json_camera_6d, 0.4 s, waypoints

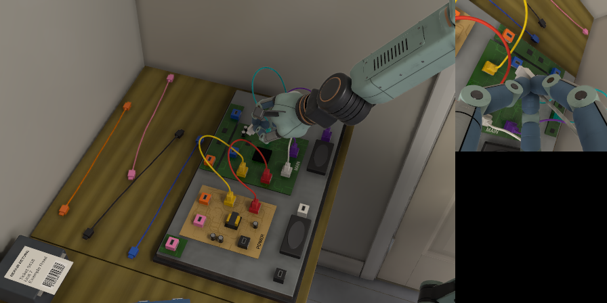R 70 -58 1189, -55 14 83, 34 -87 37, 0, tips 0 -8 146, 7 2 147, -7 3 146. Base. Camera 1907, 0 -65 -76
{"arm": {"position": [0.070, -0.058, 1.189], "rotation": [-0.765, -0.481, -0.427, 0.340, -0.866, 0.367], "gripper": 0.000, "thumb": [0.000, -0.008, 0.146], "index": [0.007, 0.002, 0.147], "middle": [-0.007, 0.003, 0.146]}, "base": [0.000, 0.000, 0.000]}

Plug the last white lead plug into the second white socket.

{"arm": {"position": [0.124, -0.023, 1.159], "rotation": [-0.796, -0.011, -0.605, -0.082, -0.989, 0.126], "gripper": 0.000, "thumb": [0.000, -0.004, 0.144], "index": [-0.001, 0.000, 0.143], "middle": [0.000, -0.001, 0.142]}, "base": [0.000, 0.000, 0.000]}
